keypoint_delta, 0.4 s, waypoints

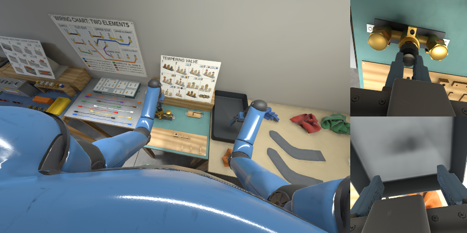R 447 740 358, 0 100 0, 98 0 -18, 94. L -123 738 515, 0 100 0, 98 0 -18, 20. Base. Head 11 60. Camera 882, 0 87 50, 100 0 0

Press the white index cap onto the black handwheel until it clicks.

R500500500500500500500500501 L501513501490499501510499497 B500500500 E500500
